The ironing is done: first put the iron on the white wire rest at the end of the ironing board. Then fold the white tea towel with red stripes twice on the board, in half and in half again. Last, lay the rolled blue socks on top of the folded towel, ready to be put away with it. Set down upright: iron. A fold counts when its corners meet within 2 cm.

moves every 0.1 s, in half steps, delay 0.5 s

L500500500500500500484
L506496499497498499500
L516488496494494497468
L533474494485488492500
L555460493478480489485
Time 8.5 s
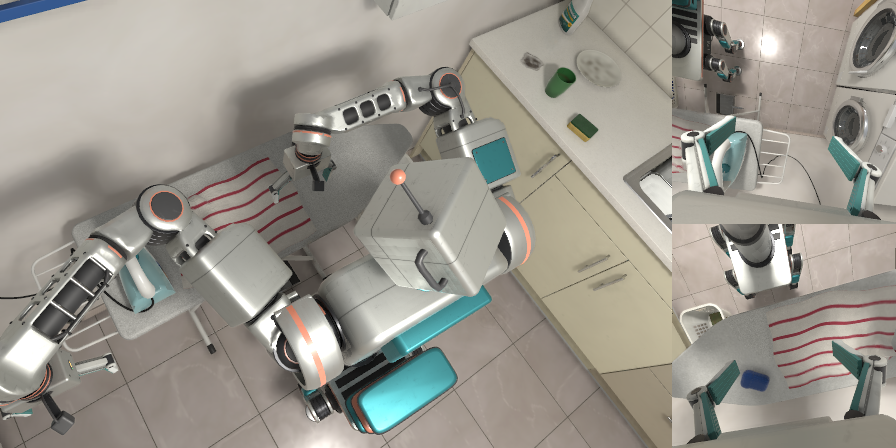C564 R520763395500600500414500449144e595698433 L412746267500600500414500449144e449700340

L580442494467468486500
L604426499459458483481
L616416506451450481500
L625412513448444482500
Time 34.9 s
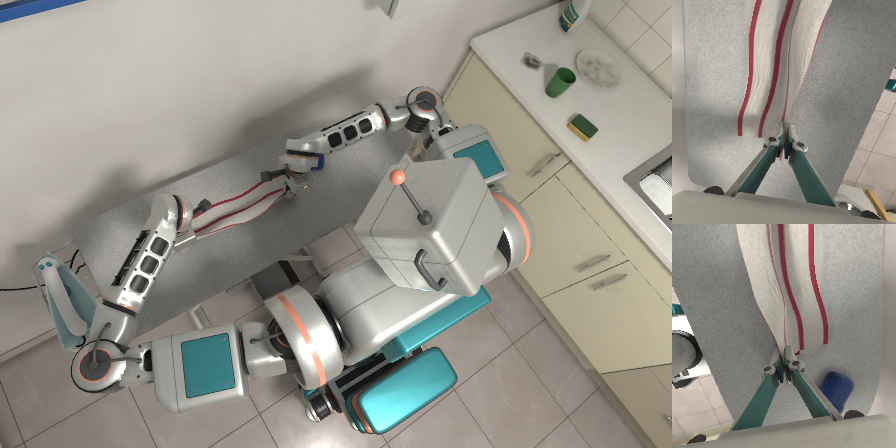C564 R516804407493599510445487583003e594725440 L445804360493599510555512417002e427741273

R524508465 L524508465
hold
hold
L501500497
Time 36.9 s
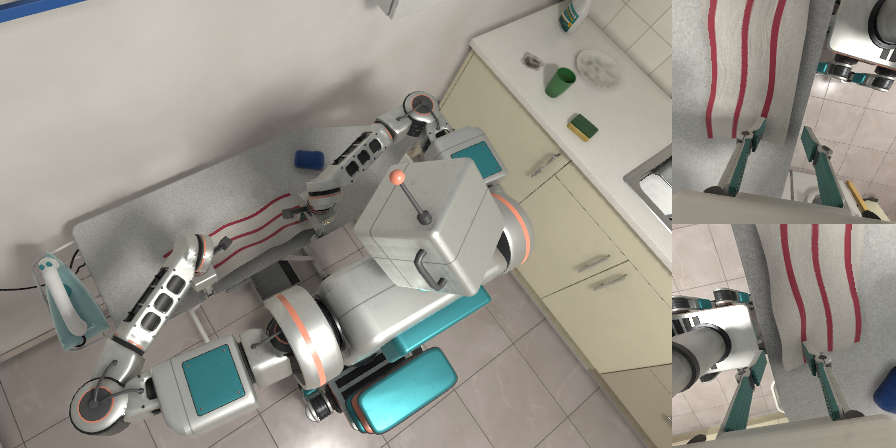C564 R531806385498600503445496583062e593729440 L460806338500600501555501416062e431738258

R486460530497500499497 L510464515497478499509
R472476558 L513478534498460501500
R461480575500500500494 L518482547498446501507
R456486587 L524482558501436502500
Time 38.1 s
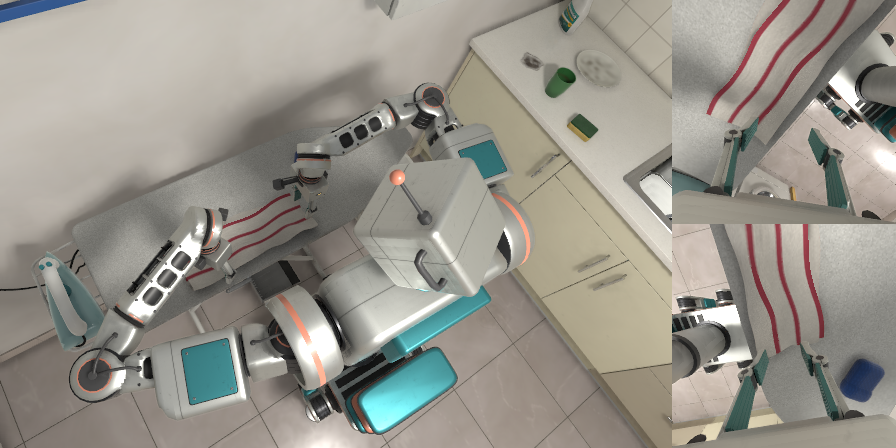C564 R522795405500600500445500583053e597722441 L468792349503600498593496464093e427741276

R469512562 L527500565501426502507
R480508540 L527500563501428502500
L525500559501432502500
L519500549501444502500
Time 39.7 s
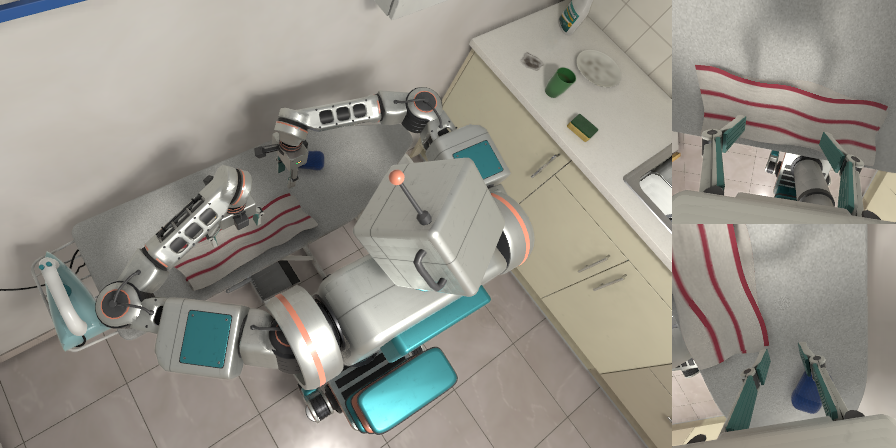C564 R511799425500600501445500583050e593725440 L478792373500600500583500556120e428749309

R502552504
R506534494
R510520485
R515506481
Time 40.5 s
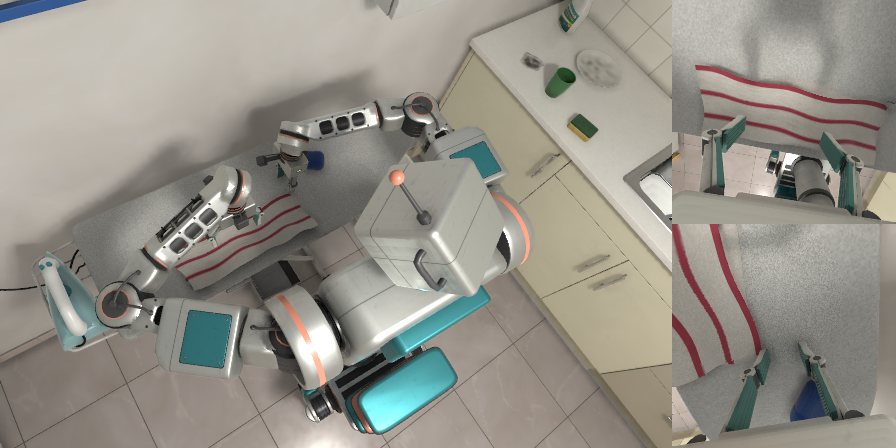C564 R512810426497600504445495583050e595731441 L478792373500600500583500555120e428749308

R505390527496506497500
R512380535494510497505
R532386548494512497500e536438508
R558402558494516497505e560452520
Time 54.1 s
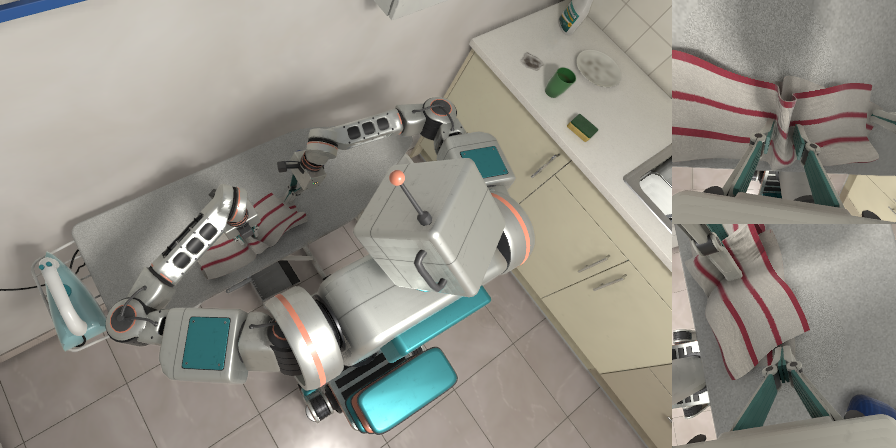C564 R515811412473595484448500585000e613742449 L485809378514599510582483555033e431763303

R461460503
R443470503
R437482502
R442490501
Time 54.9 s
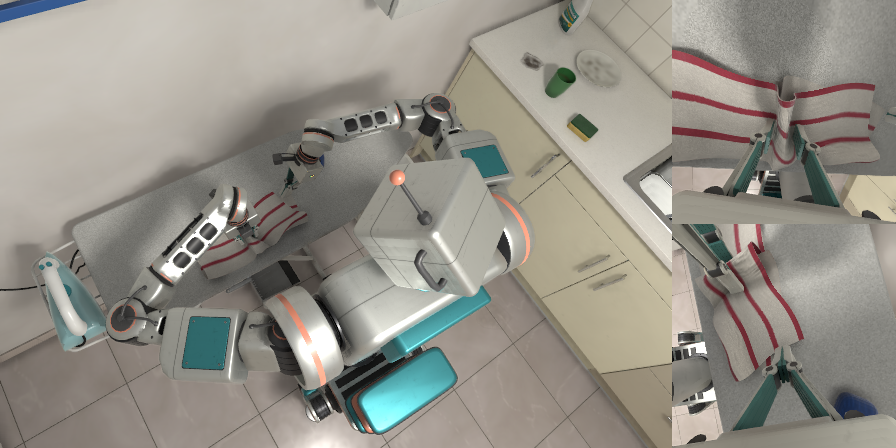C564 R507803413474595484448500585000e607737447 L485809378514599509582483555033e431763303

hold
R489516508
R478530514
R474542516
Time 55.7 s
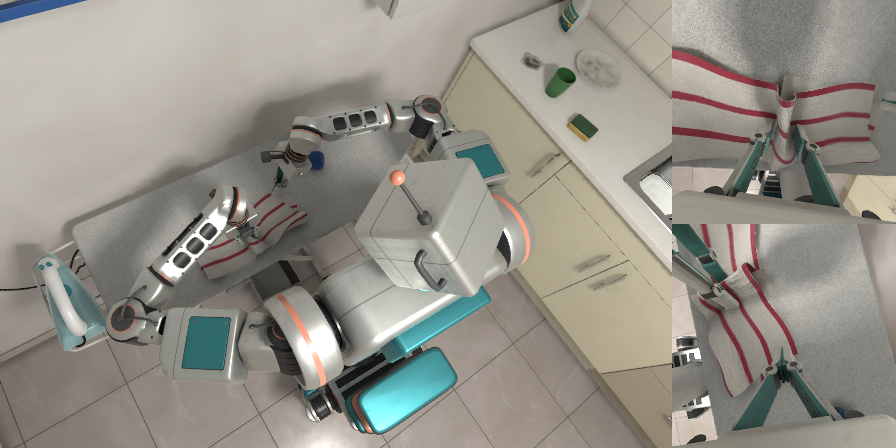C564 R502804414474595484448500585000e601738445 L485809378514599510582483555034e431763303

R506510503
R514506506
R522506507
R529506507
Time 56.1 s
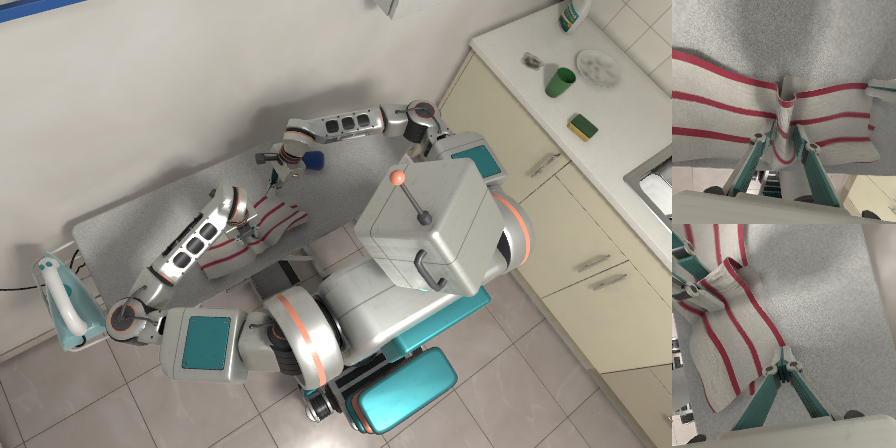C564 R500810415474595484448500585000e599741443 L485809378514599509582483555034e431763303

R532506505
R532506505
R534506505
R531506504
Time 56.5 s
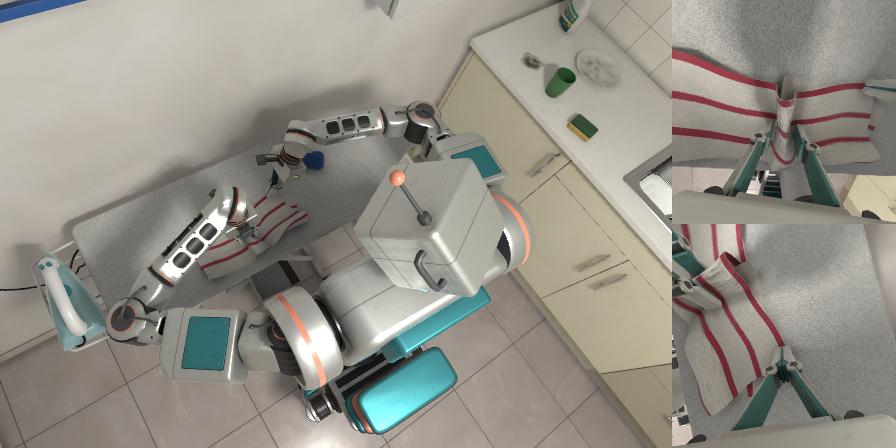C564 R501811416473595484448500585000e601742444 L485809378514599510582483555034e431763303

R530506505
R524506503
R520506503
hold
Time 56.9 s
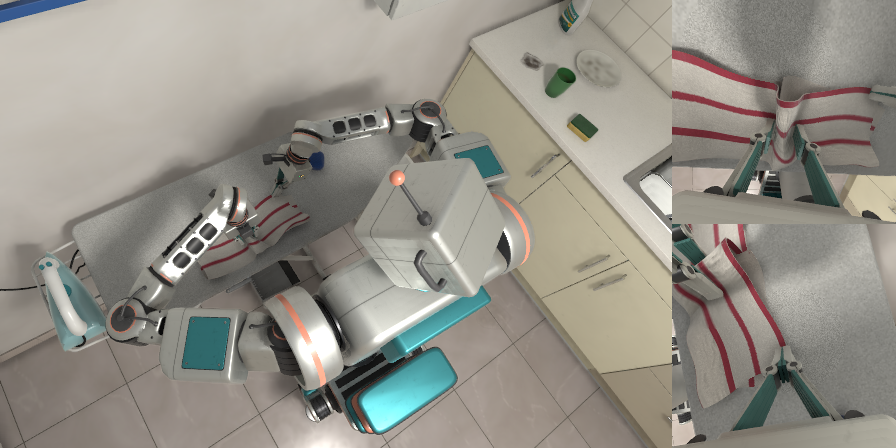C564 R505811417473595484448500585000e605741446 L485809378514599510582483555034e431763303

hold
hold
hold
hold
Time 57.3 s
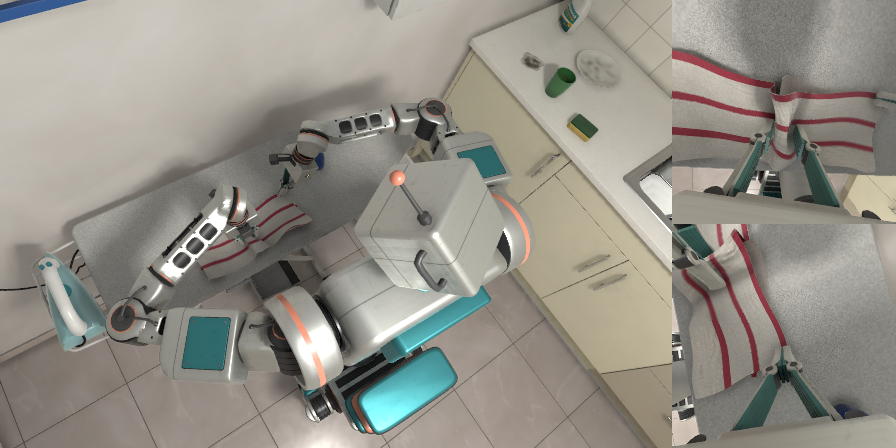C564 R509811417473595484448500585000e609741448 L485809378514599510582483555033e431763303

R507506496 L507506505499500498512
R509504491 L511504508500500500521
R510502490 L515506510497500504500
R509496491 L514508509495500507500
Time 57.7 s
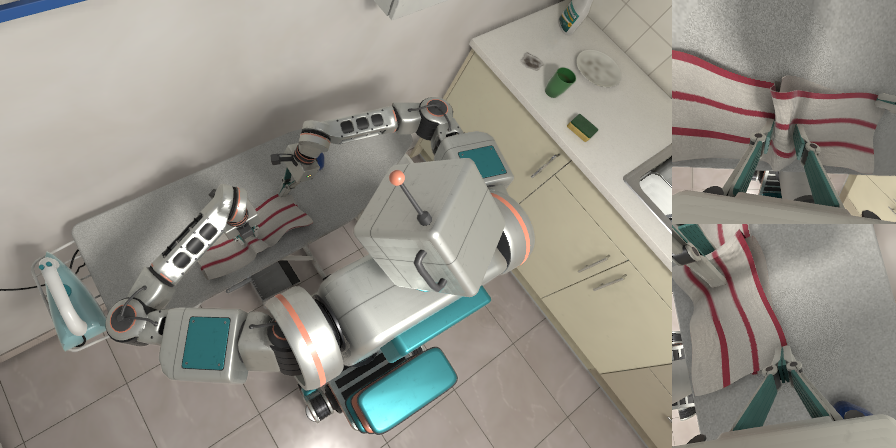C564 R510811417473595484448500585000e609741448 L485809378514599510582483555033e431763303

R509482495e508498502 L511510508491500514500
R511464503e512486505 L511514508487500518500
R516444514 L507518505485500519500
R520436517 L506522503486500516500
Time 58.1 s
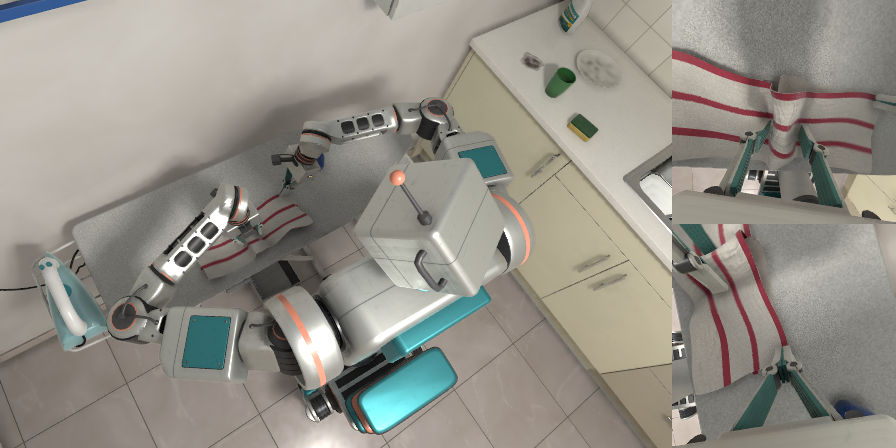C564 R511811416473595484448500585000e609741448 L486809378513599509582484555053e431763304

R518450513 L504520503492500511500
R511470508
hold
hold
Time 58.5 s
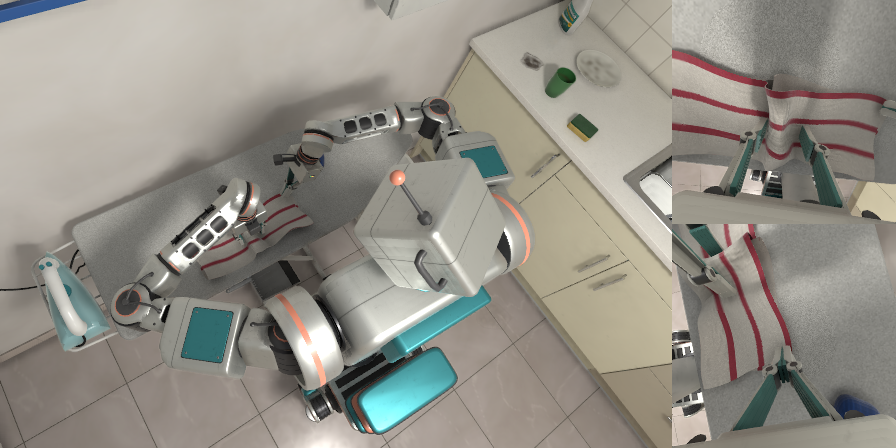C564 R512806416473595484448500585000e611740449 L488810379504600503583495556055e432761313

hold
hold
hold
hold
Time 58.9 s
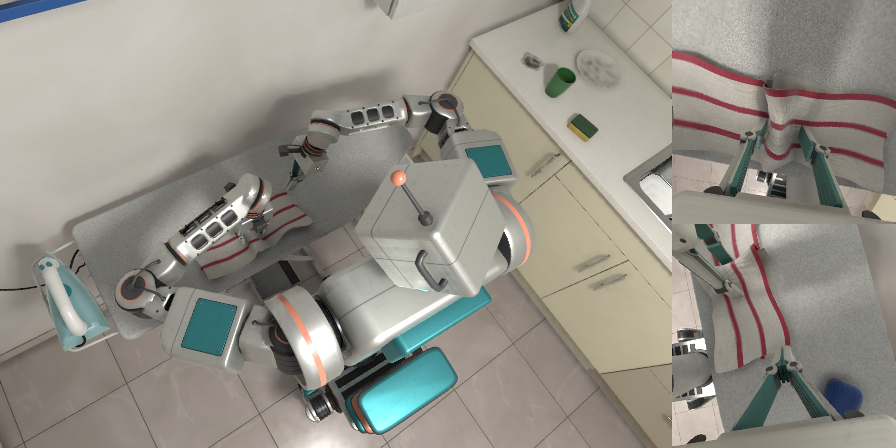C564 R515800418473595484448500585000e614736450 L488810380499600501583501556055e433759318

R496502502
hold
hold
hold
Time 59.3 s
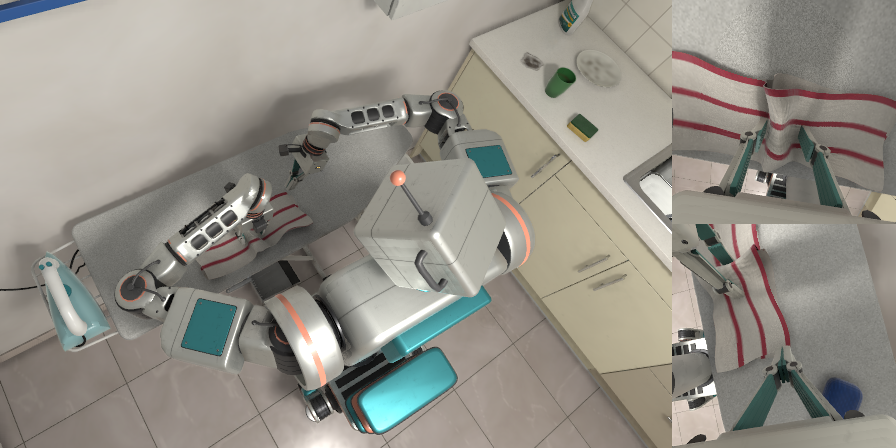C564 R515800418474595484448500585000e614736450 L488810380499600501583501556055e433759318

R507486510501502497510 L503514501497500499493
R518468517501504497514 L506514503497500499490
R537442530502508495500 L508514507497500499490
R551424541502512492526 L510514506497500499490
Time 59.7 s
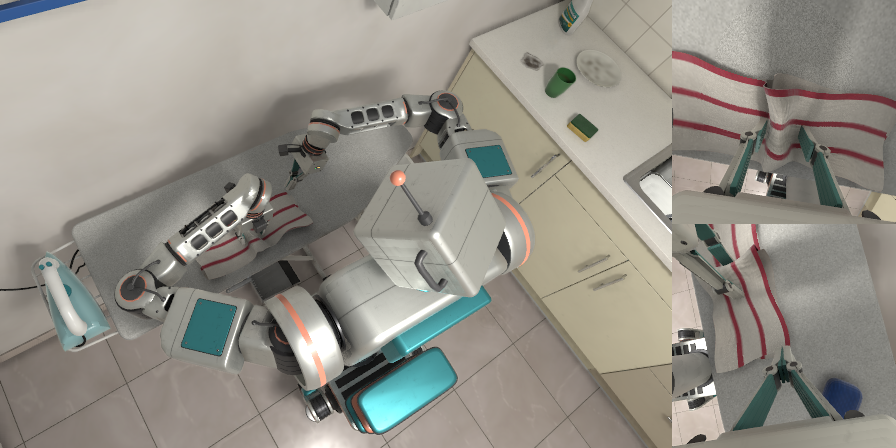C564 R515800418474595484448500585000e613736449 L488810380499600501583500556055e433759318

R569418554503514489500 L510514506498500501490
R580426566504516486512 L511514508498502501490
R594446579505518484500 L511514508498500501490
R600464585505520484511 L514514509498502501490
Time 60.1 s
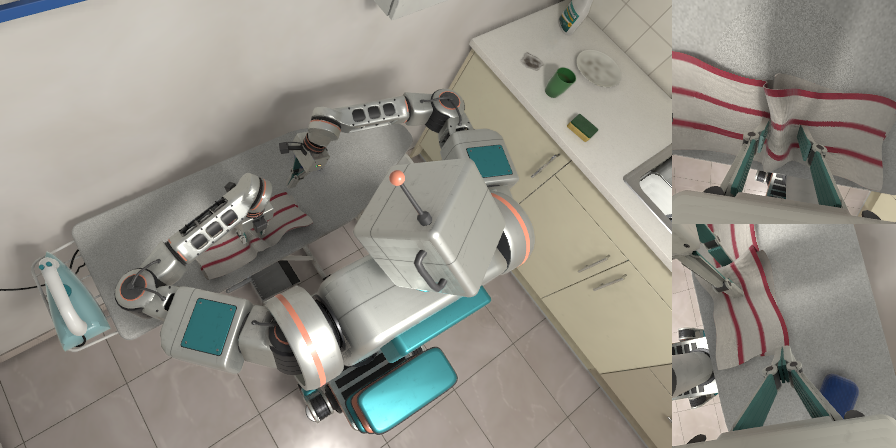C564 R518794421475596485450500587023e615733450 L489810380499600500583500556045e434759318

R603478592505520484500 L514514509499500498490
R604486594505520484511 L514514509499500498490
R605490596505520484500 L514514509499500498490
R604492594505520484511 L514512509500502500490
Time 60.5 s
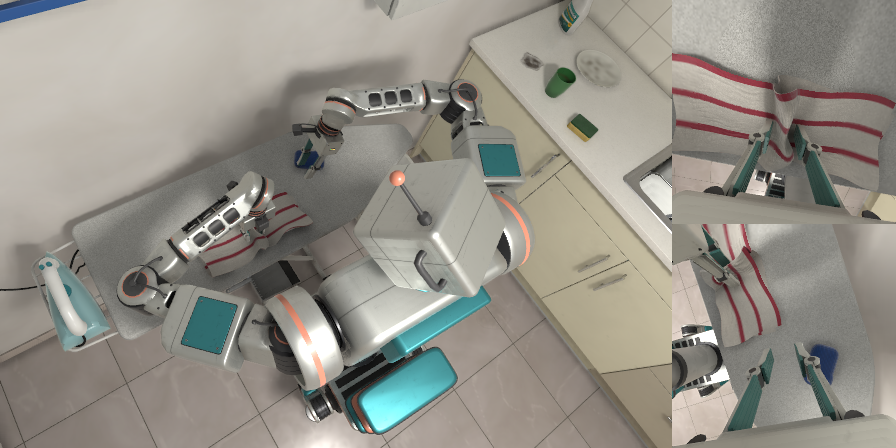C564 R531783431480597490458501591042e625723452 L490810381499600500583501556035e434759320

R605492596505520484500 L514512509500502500490
R604492594505520484509
R601492592505518484500 L509510504
R595492585506518486504 L505508502499500498490
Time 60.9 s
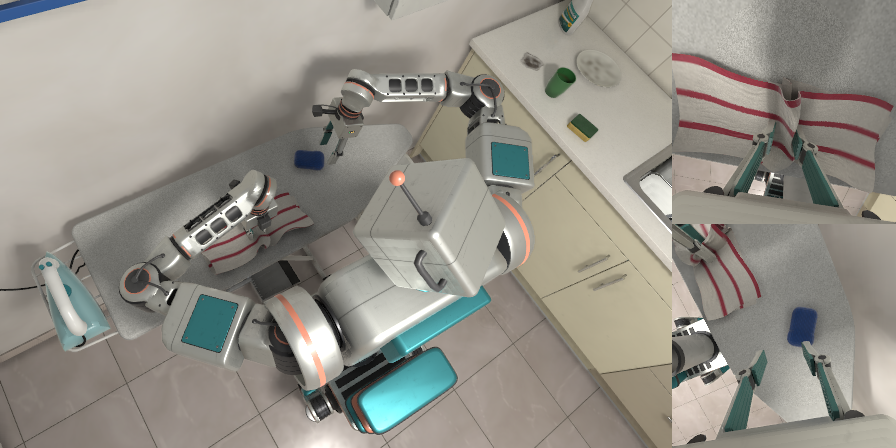C564 R547780446487599494469502595065e638718452 L492810382499600500583501556027e435760322

R579494571505514488500 L505508502499500498490
R559496555504512491500 L505508502499500498491
R535498531 L505508502499502498494
L503508501500502500495
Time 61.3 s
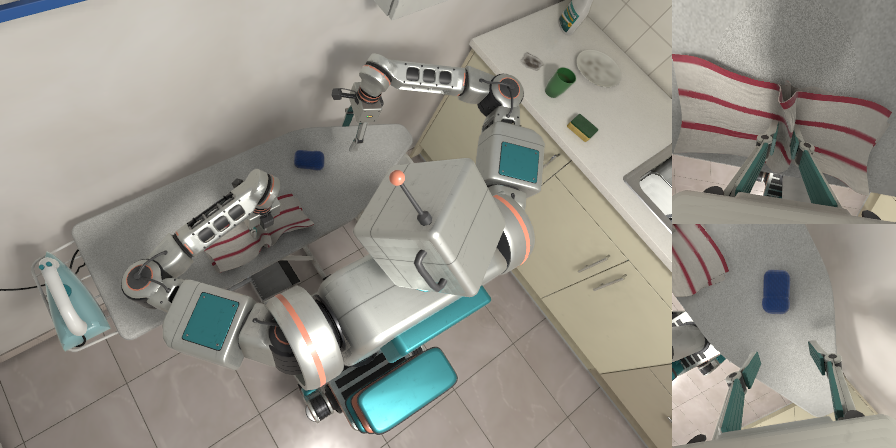C564 R562779459494600497478501598082e649715451 L493810383498600500583501556019e436760324

hold
L503508501500500500500
hold
hold
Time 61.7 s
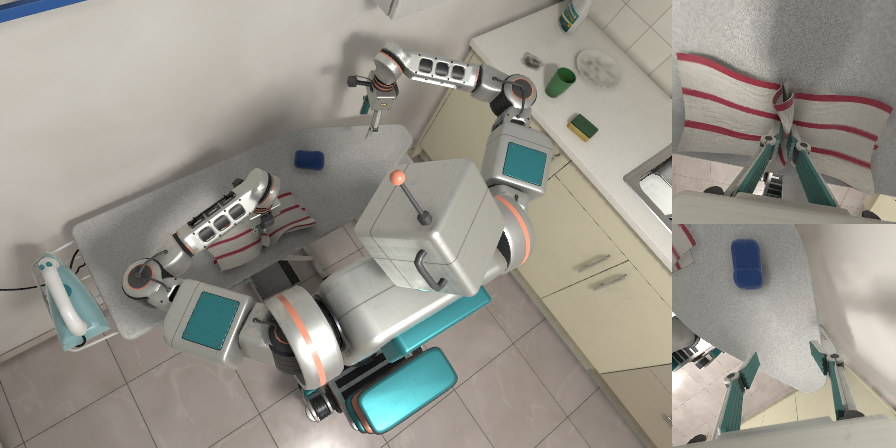C564 R572778468499600499485500599086e655713450 L493811383499600499583501556004e436760324

hold
hold
hold
L503492501
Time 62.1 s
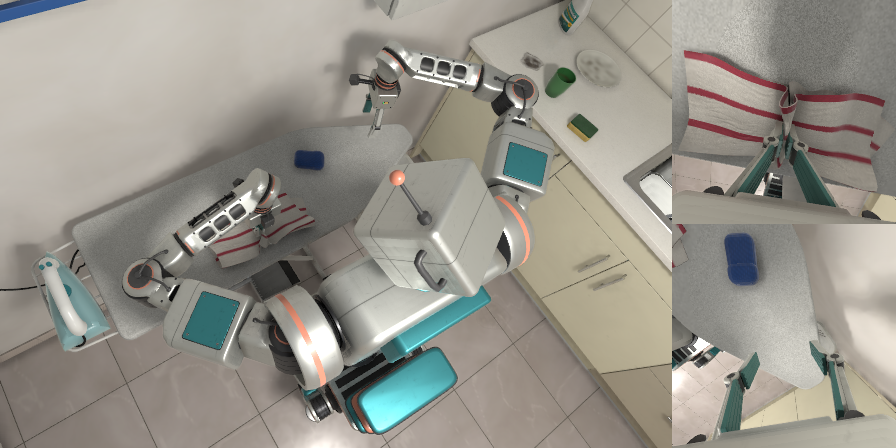C564 R573778469499600500485500599086e656713450 L493811383499600499583502556004e436760324

L503474501501500497500
L503448501
L502424499
L500410500
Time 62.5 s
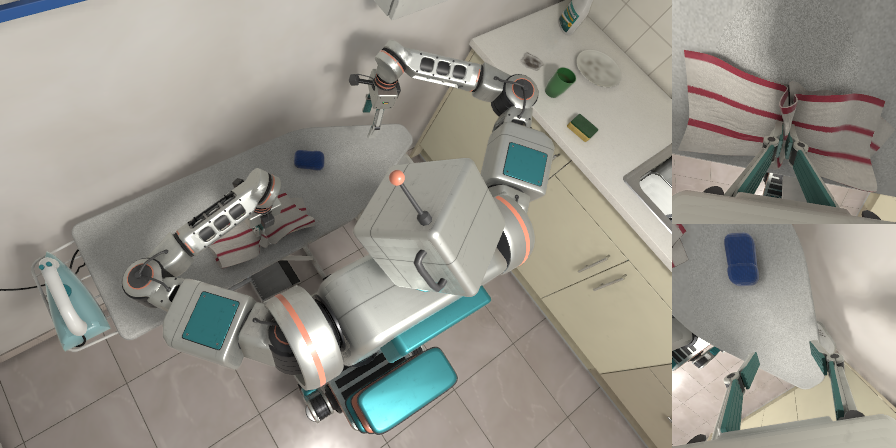C564 R573778469500600500485500599086e656713450 L493811383499600499583502556004e436760324

L500408500
L500416500
L500430500
L501454497
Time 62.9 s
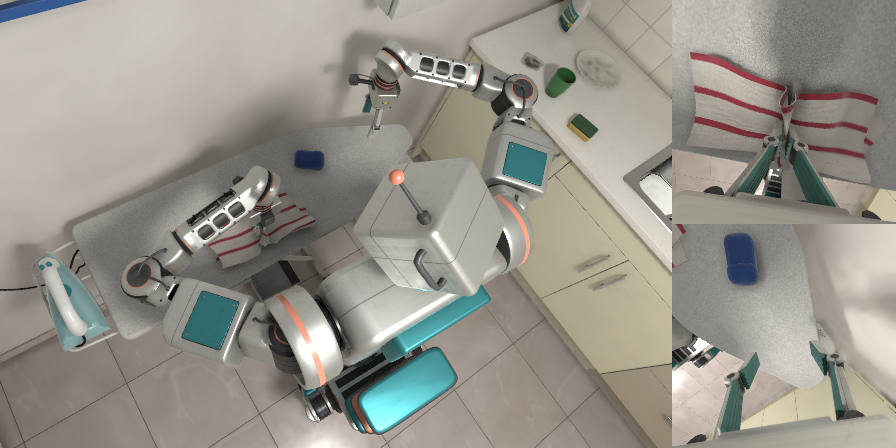C564 R573778469500600500485500599086e655713450 L494803383500600500583500556004e435756325

L500476500
hold
hold
hold
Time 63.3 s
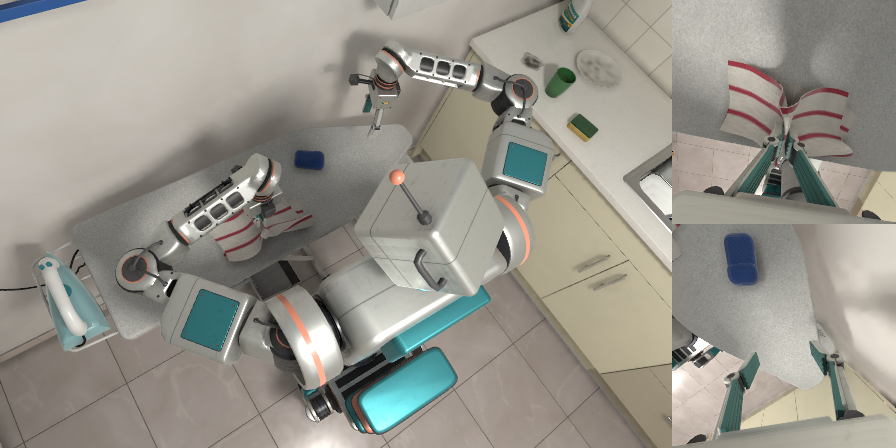C564 R573778469500600500485500599086e655713450 L494790383500600500583500556004e435748327

R488502486498498501494
R475504470499494503481
R452508444497490506500
R435510424497486511485
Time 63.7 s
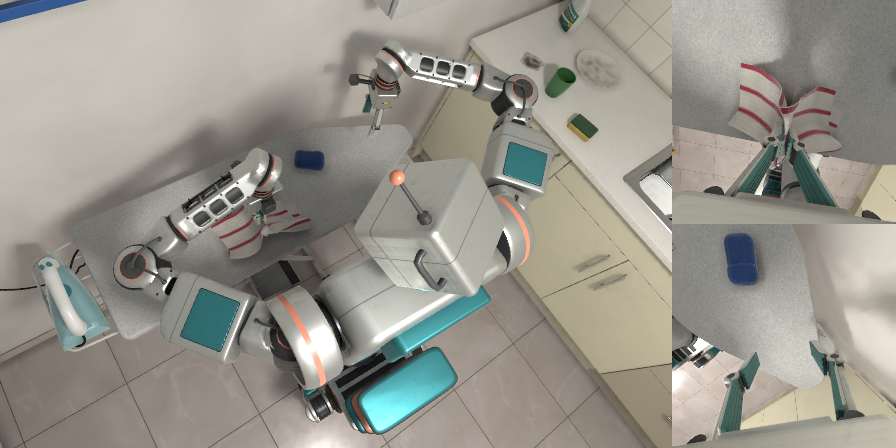C564 R573778469500600500485500599086e655713450 L494788383500600500583500556004e434746328

R422512408495484512500
R414514398496482514485
R410514394494482514500
R409514392494480514484
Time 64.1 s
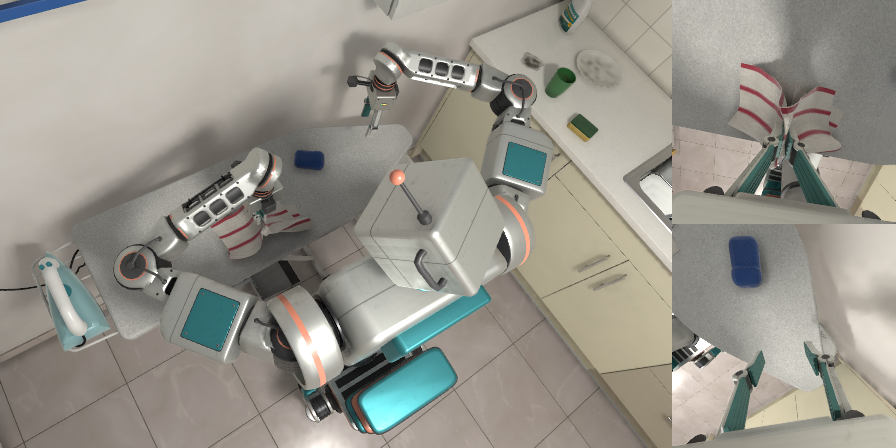C564 R570779465498600499483500599067e654714450 L494788383500600500583500556004e435746328

R410514394494480514500
R410514394495480516486
R412516393493482517500
R412520395492482515495
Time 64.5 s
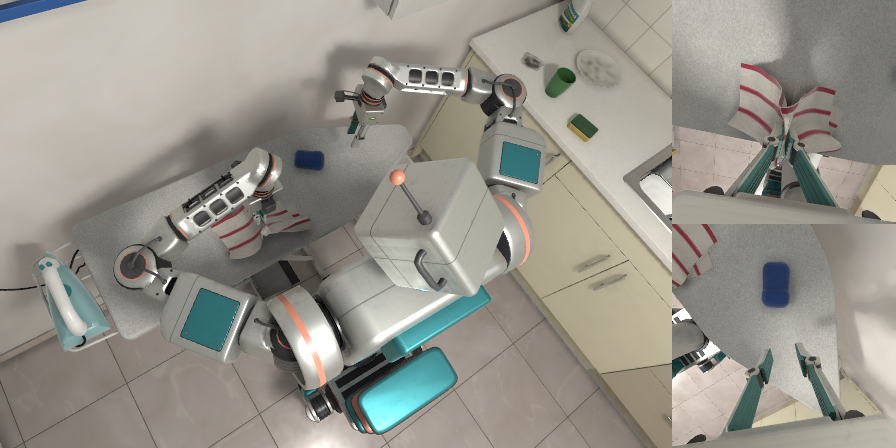C564 R555781448491600496473501596035e646716452 L494788383500600500583500556004e435746328

R416530397494482514500
R418540401494482514495
R424554407496484514500 L500500500503500496500
R430566415495486512500 L500500500504500495500
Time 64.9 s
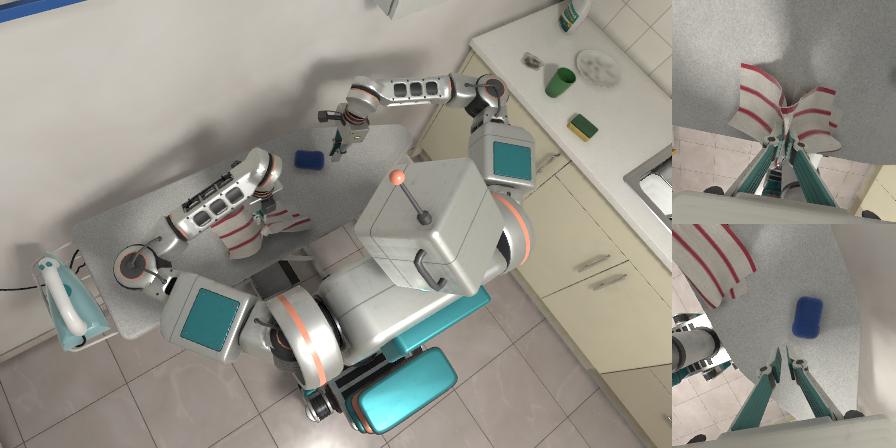C564 R543783433485599493464501593012e636720452 L494788383500600500583500556004e435746328

R438580422496488509500 L500500500505500493500
R443586431496490509500 L498500501506500490500
R455586440498492508500 L498500501506500490500
R465580455498494508500 L497500499508500489500
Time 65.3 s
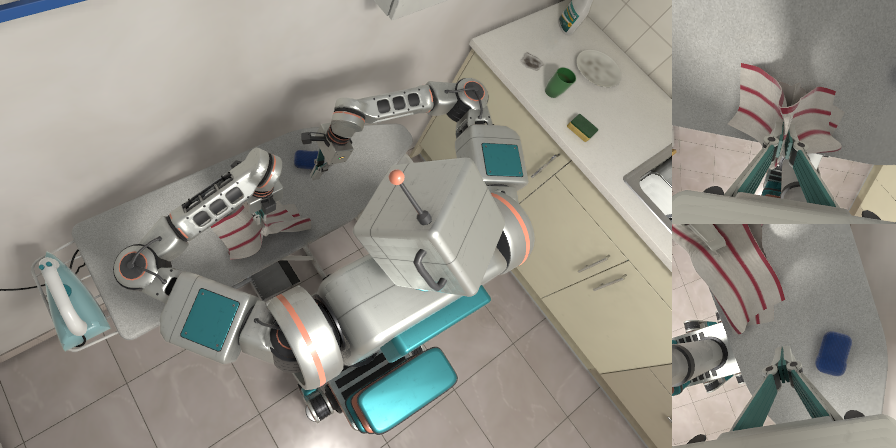C564 R528790416478597488454501589000e623726452 L494788383500600500583500556004e434746328

R478566471 L499500498506500490500
R491550487499498503500 L499500498506500490500
R498532496 L502502499505500493500
R509518504 L504504503503500494500
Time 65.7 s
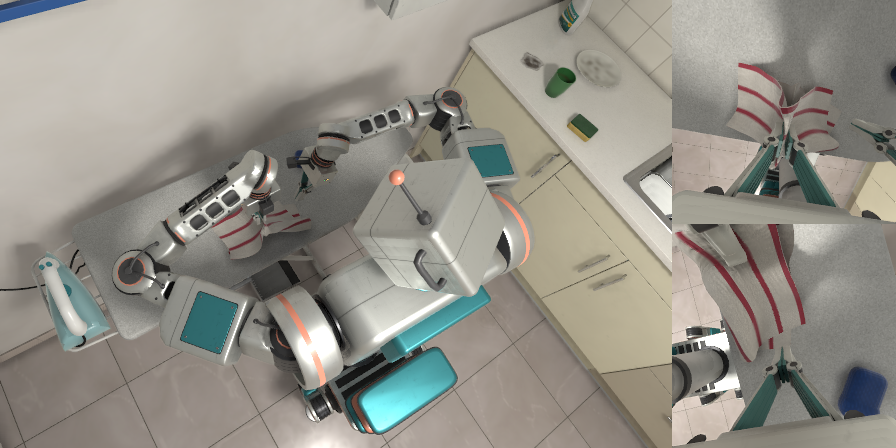C564 R520802406475596485449501586000e613735450 L493788383505600503583495556004e433748325

R517506511 L509512504503500496500
R528506519 L515522510
R540504529 L519536515
R550504535 L525544516
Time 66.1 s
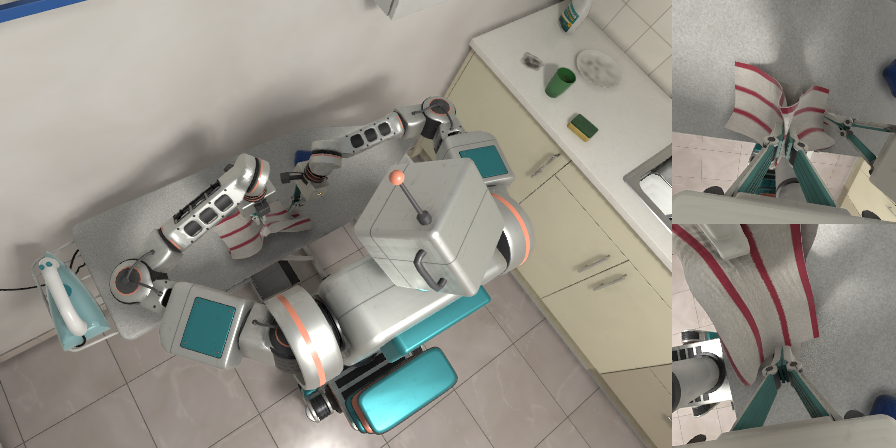C564 R517811402474595484448500585000e611742448 L493788383510599507582488556004e432751321

R553504535 L525552518
R553504535 L527556517
R548504531 L522558516
R542504528 L518556513
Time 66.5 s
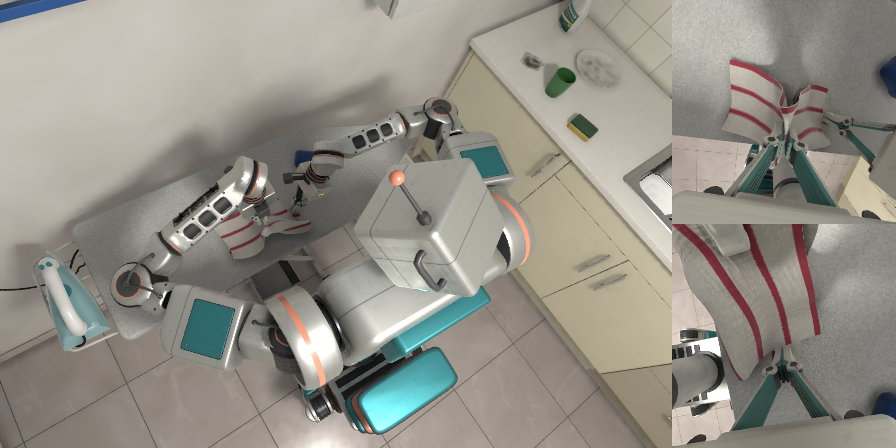C564 R520811404473595484448500585000e615742450 L495791384511599507582486555004e433754321

R535504522 L515554510
R527504517 L511550508
R521504514 L507544505
R515504510 L506536503
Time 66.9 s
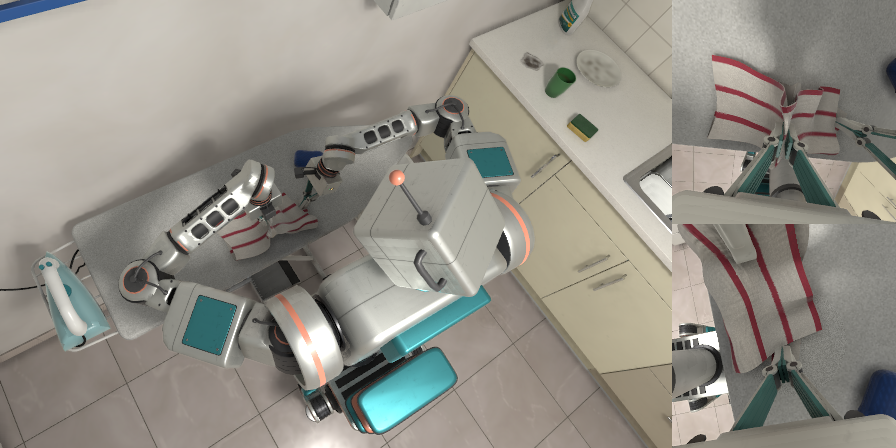C564 R528811409473595483448500585000e624742452 L499799387511599507582487556004e436759324

L504528503
R507504505 L504518503500502500510
L505510504502500499500
R506504506 L507504505503500496521
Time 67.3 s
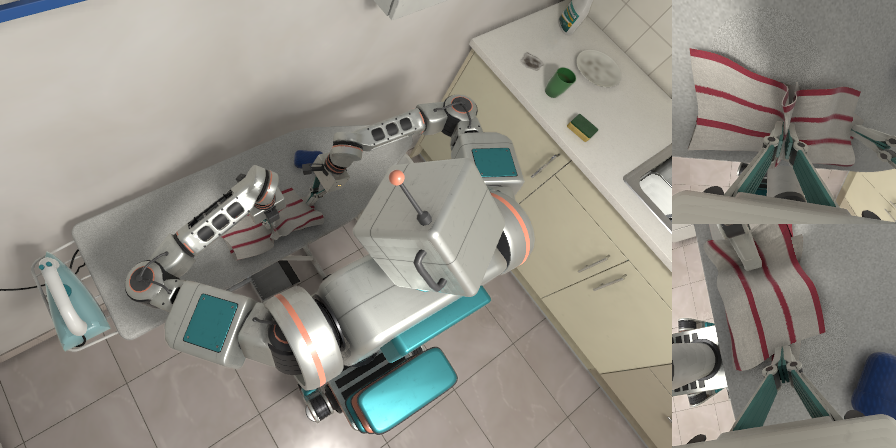C564 R532811412473595483448500585000e628741453 L501807388511599507582487555004e437764324

R505504509 L510502506e506516499
R503504510 L511502508503500496508
R499504516 L514502509
R499504523 L514502509501500497504
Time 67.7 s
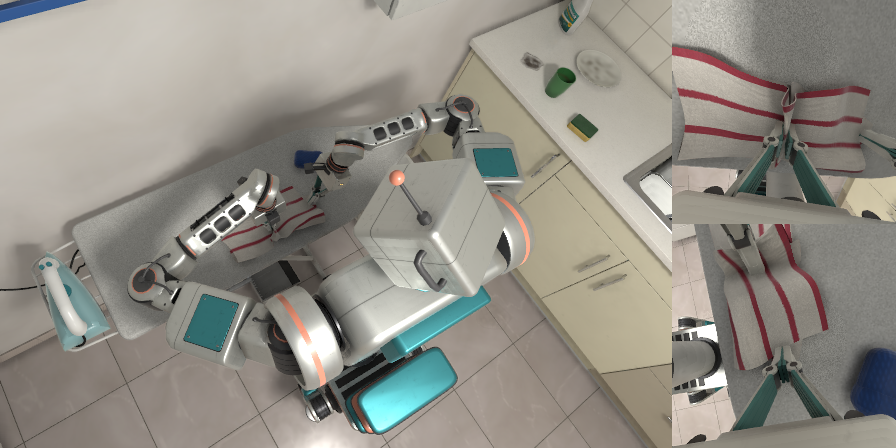C564 R533811412473595484448500585000e629741453 L502810388511599508582486555008e438765324

R496504527 L511504508
R495504530 L510504506501500497503
R494504528
R493504526 L507506505
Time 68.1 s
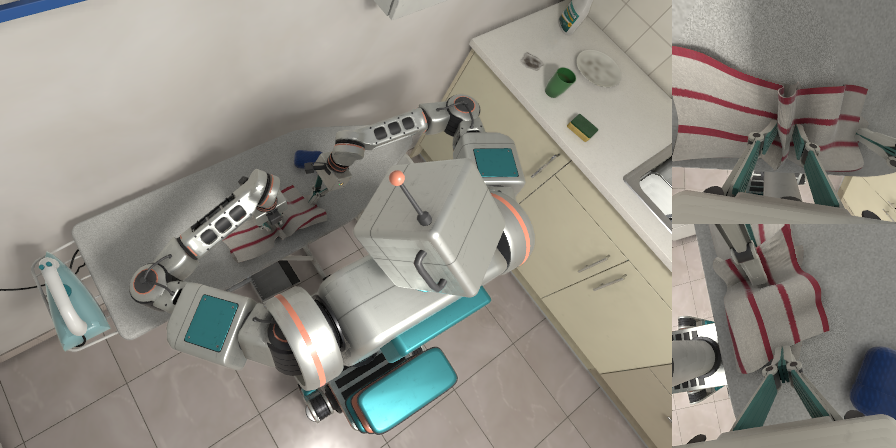C564 R533811413474595483448500585000e630741453 L503810389513599509582484555033e439767324

hold
hold
hold
hold
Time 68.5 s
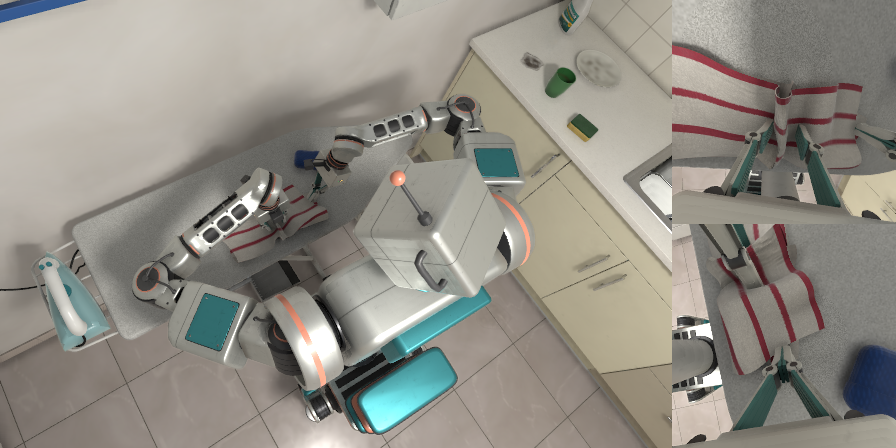C564 R533811416474595483448501585000e630741453 L505809390513599510582483555042e439767326

hold
R501504511
R507504517
R512504523
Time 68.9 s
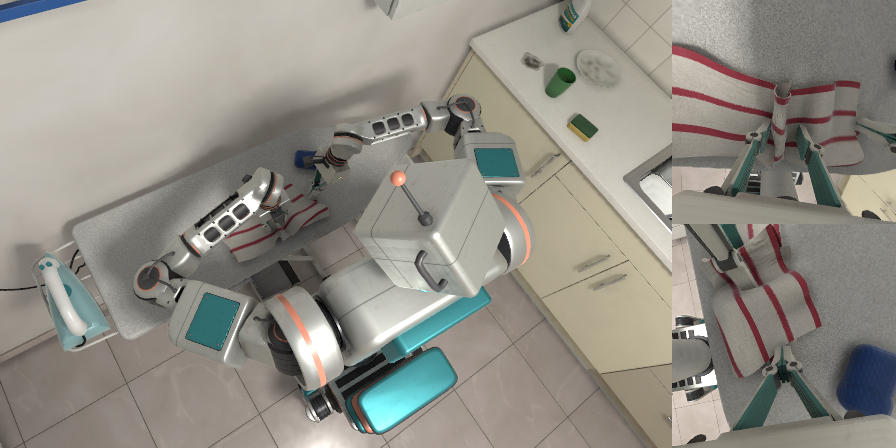C564 R532811418474595483448501585000e630741453 L505809391513599510582483555043e440767326

R518504525
R519504526
R518504525
R514504522
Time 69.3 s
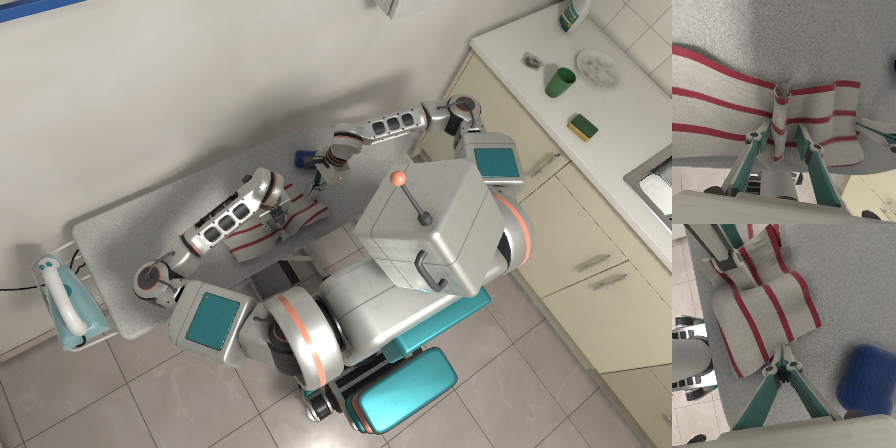C564 R533811419474595483448500585000e630741453 L505809391513599510582483555043e440767326

R511500517
R504486512
R492470511
R465456514
